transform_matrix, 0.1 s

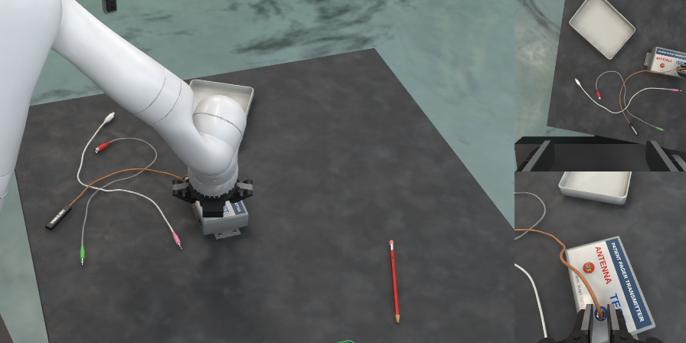R 525 -227 911, 24 44 -87, 88 -47 0, 15. L 458 39 1180, 0 0 -100, 0 -100 0, 85. Camera 37 -1129 1903, 40 63 -67, 86 -51 4
right matrix: 0.407 0.882 0.236 0.525 0.765 -0.470 0.440 -0.227 0.500 0.001 -0.866 0.911; gripper: 0.015
left matrix: 1.000 0.000 0.002 0.458 0.000 -1.000 -0.001 0.039 0.002 0.001 -1.000 1.180; gripper: 0.085

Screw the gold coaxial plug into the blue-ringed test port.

right matrix: 0.225 0.966 0.131 0.528 0.837 -0.260 0.482 -0.229 0.500 0.001 -0.866 0.911
left matrix: 1.000 0.000 0.001 0.458 0.000 -1.000 -0.001 0.039 0.001 0.001 -1.000 1.180
